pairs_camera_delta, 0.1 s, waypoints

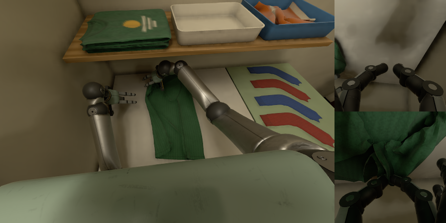R -84 -218 815, -32 1 95, -91 28 -31, 0, tips 0 -11 145, 23 77 145, 0 5 147, -23 78 145. L -293 -66 694, -1 6 100, -99 11 -1, 7, tips 0 13 145, 23 -101 130, 0 -11 146, -23 -99 132. Base. Head -6 59. Camera 1412, 0 -52 -86

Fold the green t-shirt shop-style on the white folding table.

R: position x=-2 y=-3 z=-1 rotation rx=-0.2 ry=+0.2 rz=-0.2 thumb thumb_x=+0 thumb_y=+33 thumb_z=-21 index index_x=+0 index_y=+1 index_z=+0 middle middle_x=+0 middle_y=-47 middle_z=-39 ring ring_x=+0 ring_y=+0 ring_z=+0 | L: position x=+0 y=-1 z=+1 rotation rx=-0.2 ry=+0.0 rz=-0.3 grip=+1 thumb thumb_x=+0 thumb_y=+0 thumb_z=+0 index index_x=+0 index_y=-2 index_z=-1 middle middle_x=+0 middle_y=+0 middle_z=+0 ring ring_x=+0 ring_y=-3 ring_z=-3 | base forward=-1 left=+0 turn_left=+0.0
